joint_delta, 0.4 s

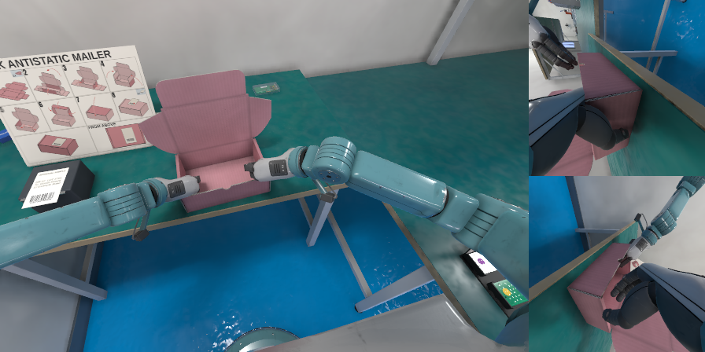R joints 39 42 -50 116 37 -45 -46, 521 -117 94, 74 -4 -67, 3 100 -2, 26, tips 16 26 124, 21 67 125, 5 68 125. L joints 69 39 -94 96 18 -27 -6, 572 106 24, 72 11 -68, -10 99 6, 4, tips 16 -34 123, 20 -53 125, 5 -53 125. Torso joints 299. Base. Head -14 52. Camera 143 -19 547, 60 -15 -78, -25 -97 0

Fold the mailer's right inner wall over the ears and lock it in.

R512430577526437399666501t500499500i501500500m499500500 L478499514493467505506496t503480493i500511495m500506497 B500500500
